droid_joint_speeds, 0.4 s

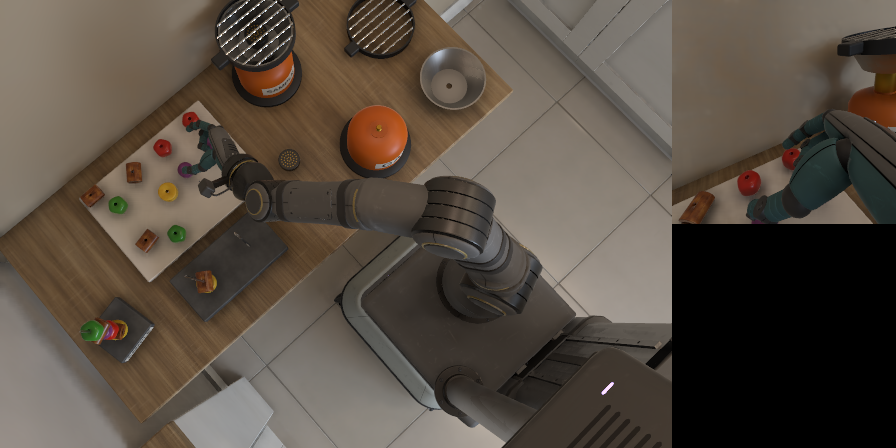R joints -21 22 12 111 64 -30 16, 571 240 92, 56 59 -58, 72 -69 0, 42, tips 13 2 104, 12 76 105, 6 37 62. Torso joints 528. Base. Camera 182 243 1084, 12 -11 -99, -66 -75 0

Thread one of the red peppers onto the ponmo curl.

[-0.02, 0.11, -0.07, -0.08, -0.10, 0.02, 0.09, 0.48, 0.000, 0.000, 0.000, 0.000, 0.000, 0.000, 0.000, 0.000, 0.000, 0.000, 0.000, 0.000, 0.000]
